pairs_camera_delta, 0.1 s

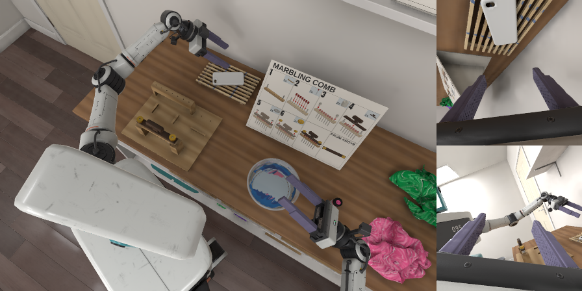R 194 122 713, -74 -67 -4, 42 -50 76, 88. L 28 -368 1050, 74 25 62, -1 -92 38, 88. Base. Camera 993, 0 -39 -92

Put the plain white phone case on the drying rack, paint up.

done
